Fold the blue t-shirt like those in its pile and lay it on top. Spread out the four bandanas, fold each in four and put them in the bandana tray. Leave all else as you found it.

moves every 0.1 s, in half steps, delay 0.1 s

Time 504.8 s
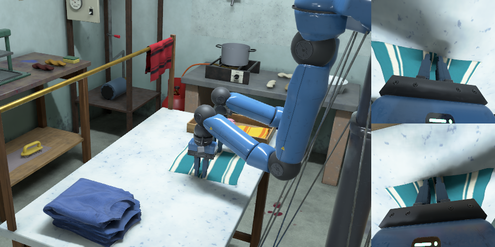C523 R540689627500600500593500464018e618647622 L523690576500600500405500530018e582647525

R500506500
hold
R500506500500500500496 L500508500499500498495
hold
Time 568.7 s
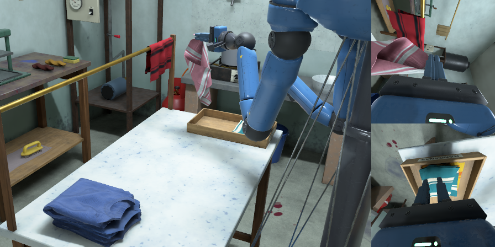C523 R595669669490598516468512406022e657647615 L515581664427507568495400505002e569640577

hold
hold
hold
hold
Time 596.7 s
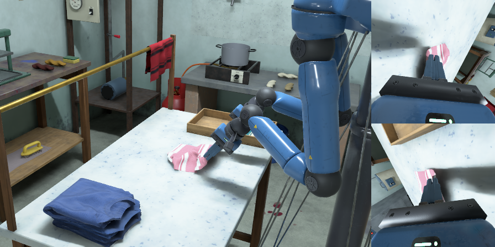C523 R548671625445580523574560469002e657643626 L528671575445580522426440530002e603643497

R543540484495500487500 L542540482495500487500
R544538481494498485500 L545538483496500486500
R546534481494500485500 L546536481496500484500
R546530481494500485500 L546530481494500485500
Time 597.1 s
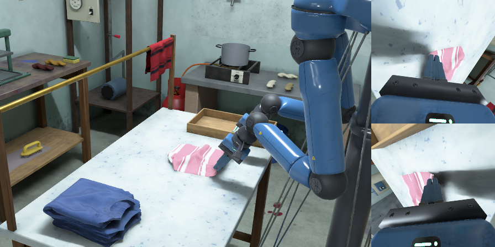C523 R558680621453586520579551467002e663641629 L538680571453586520421449533002e604641491

R545524483495500487500 L542524482495500487500
R539518484495500489500 L539518486495500489500
R530512488496500491500 L531512487496500491500
R520508491497500493500 L520506491497500493500
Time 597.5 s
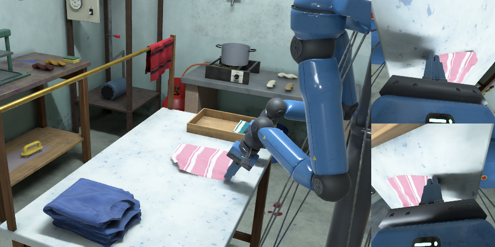C523 R568686617461590517584543465002e666639634 L547686568461591516416458534002e604639486

R511502495 L511502495
R504500498 L504500498
hold
hold
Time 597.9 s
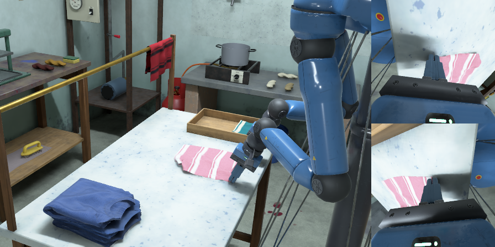C523 R571687616464592515585540465002e667638635 L550687566464592515415461535002e603638484

hold
R500500500498500496512 L500500500499500498512
R500500500498500494522 L500500500498500496522
R502498499498500494500 L502498499498500494500
R506498498497500493524 L506498500497500493524
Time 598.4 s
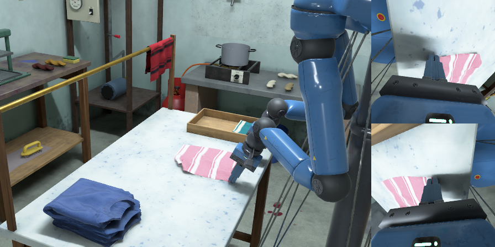C523 R571687616465593515586537464002e666639634 L550687566465593514414462535002e604638485

R511498495495500489500 L510498498495500489500
R515498494495500487500 L513498495495500487500
R518500492494500485500 L518500492494500485500
R522500491494500485500 L524500490494500485500
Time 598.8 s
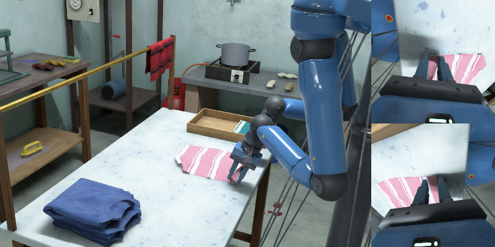C523 R573687615474596511589528463026e664640631 L553687565474596511411472536026e604640488

R524498490494500485500 L526498489494500485500
R524496490495500487500 L524498490495500487500
R518494492496500491500 L522498491495500487500
R511494495498500494500 L522500491495500487500
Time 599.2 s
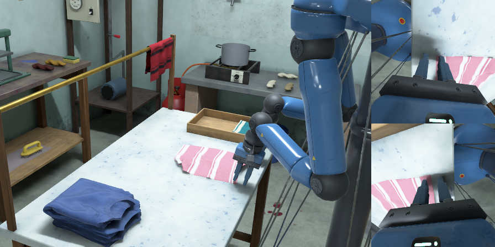C523 R578686613483598507591518462026e664640631 L558686563483598507409482537026e604640489

R504496498 L513500495497500493500
hold
hold
hold
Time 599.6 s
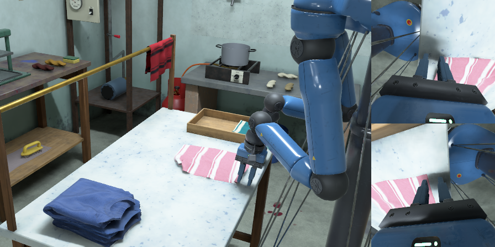C523 R579685612485599506591516462026e664640631 L561686562489599505408488538026e604640489

hold
R504492498499500498505 L500490500500500500505
R505484496498500496511 L498480501500500500511
R501478497498500494500 L495474504
